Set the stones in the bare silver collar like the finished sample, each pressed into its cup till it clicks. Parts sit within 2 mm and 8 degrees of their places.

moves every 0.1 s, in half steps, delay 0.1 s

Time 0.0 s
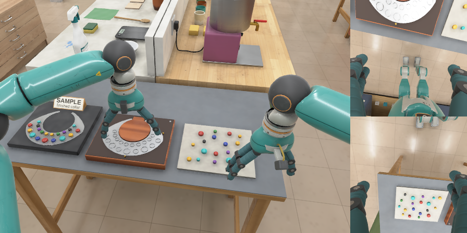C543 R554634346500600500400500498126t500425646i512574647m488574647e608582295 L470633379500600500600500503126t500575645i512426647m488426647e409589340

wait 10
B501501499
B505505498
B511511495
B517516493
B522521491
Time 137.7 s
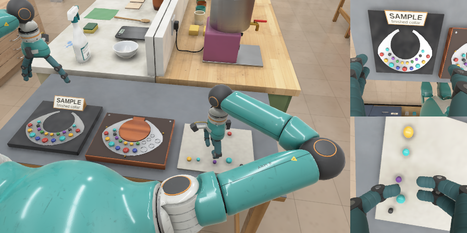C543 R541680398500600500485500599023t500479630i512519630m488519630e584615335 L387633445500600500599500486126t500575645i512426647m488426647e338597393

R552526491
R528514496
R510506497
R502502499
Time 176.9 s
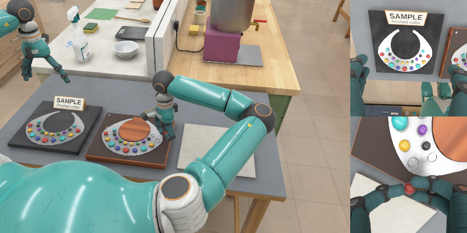C543 R489677415500600500458500591009t500486629i512511630m488512630e557626386 L387633445500600500599500486126t500575645i512426647m488426647e339597393

R482512495
R496510499
R500506500500500500500
hold
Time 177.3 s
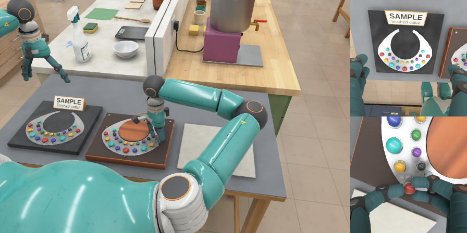C543 R486680415500600500460500592009t500486629i512511630m488512630e555627387 L387633445500600500599500486126t500575645i512426647m488426647e339597393

R500500500
hold
hold
R501508502
R501514502
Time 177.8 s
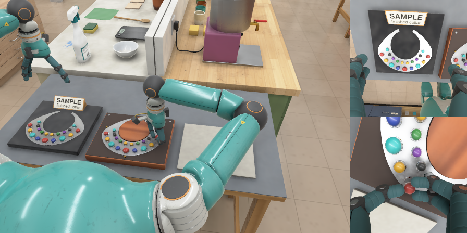C543 R486680415500600500460500592009t500486629i512511630m488512630e555627387 L387633445500600500599500486126t500575645i512426647m488426647e339597393

R498514501
R498510499
R500506500
hold
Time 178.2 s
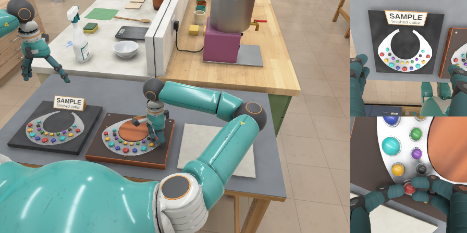C543 R486683415500600500460500592009t500486629i512511630m488512630e555629388 L387633445500600500599500486126t500575645i512426647m488426647e339597393

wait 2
Rt500501500m500499500
Rt500501500i500499500m500499500
Rt500498500i500502500m500502500
Rt500497500i500503500m500503500
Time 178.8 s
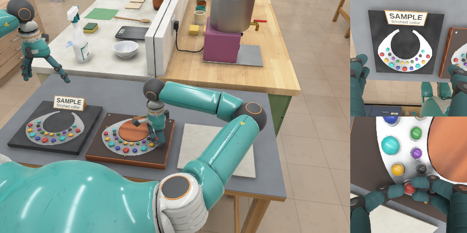C543 R486683415500600500460500592009t500486629i512511630m488512631e555629388 L387633445500600500599500486126t500575645i512426647m488426647e339597393

hold
Ri500503500m500503500
hold
Ri500502500
R500494500
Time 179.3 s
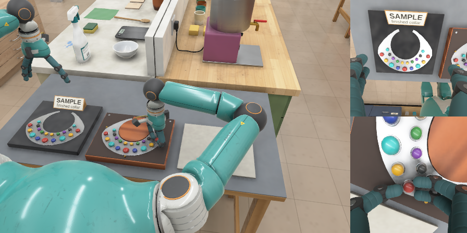C543 R486683415500600500460500592015t500483629i512515630m488516631e555629388 L387633445500600500599500486126t500575645i512426647m488426647e339597393

R499484498
R496480507
R490488524
R491498526
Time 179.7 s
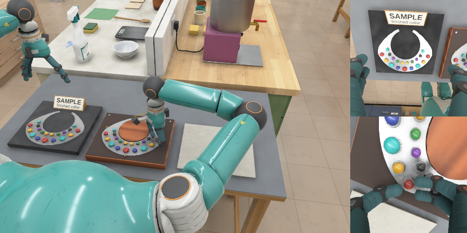C543 R485680416500600500460500592016t500483629i512516630m488516631e554627389 L387633445500600500599500486126t500575645i512426647m488426647e339597393

R495508512
R499516502
R500524500
R500524500
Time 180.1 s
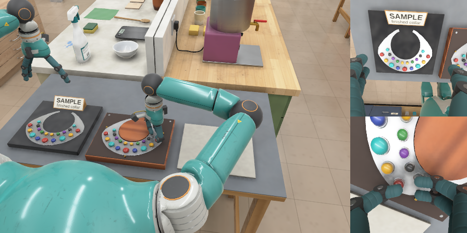C543 R484681419500600500460500592015t500483628i512516630m488516631e553629390 L387633445500600500599500486126t500575645i512426647m488426647e339597393

R501522502t500499503
Rt500498505
Rt500498506
hold
R499506502t500497507
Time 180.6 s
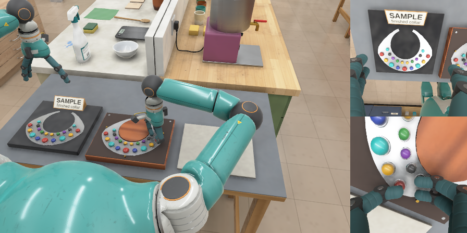C543 R484682418500600500460500592015t500484626i512516630m488516631e553629390 L387633445500600500599500486126t500575645i512426647m488426647e339597393

R499488502t500497508
R506476498t500496507
R518470490
R536474481t500501498
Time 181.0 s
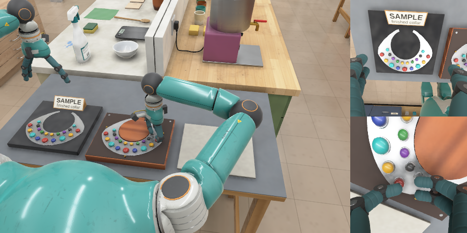C543 R485678418500600500460500592018t500481633i512516630m488516631e554627388 L387633445500600500599500486126t500575645i512426647m488426647e338597393

R557482473t500502496
R573488464
R584494459e568480426
R587508456
